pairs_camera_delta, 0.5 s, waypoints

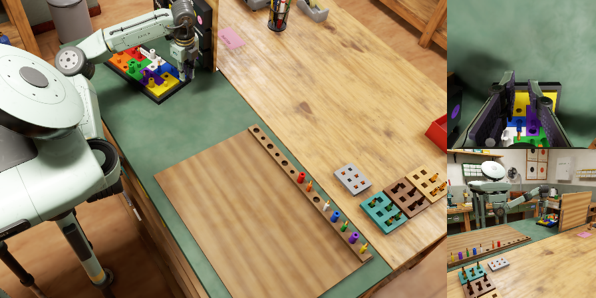R -131 -259 1498, -5 59 81, -68 58 -46, 19. Base. Camera 2079, 4 -59 -81

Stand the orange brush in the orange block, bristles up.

position x=+132 y=+107 z=-74 rotation rx=-0.1 ry=+0.7 rz=+1.2 grip=+3 | base forward=+0 left=+0 turn_left=+0.0
